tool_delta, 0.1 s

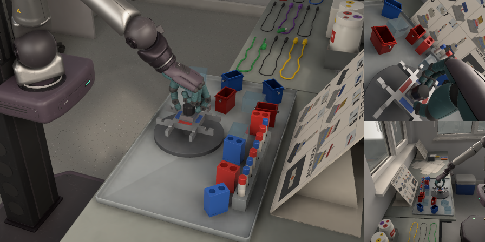R 12 678 1023, -1 100 0, 100 1 -9, 36, tips 15 21 124, 24 72 126, 6 73 126, -10 40 66, -21 40 60. Base. Camera 778, 0 58 82, 100 1 0

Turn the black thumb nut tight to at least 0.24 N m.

R499501499499500454500t500500500i500500499m500501500r500500500l500500500 B500500500
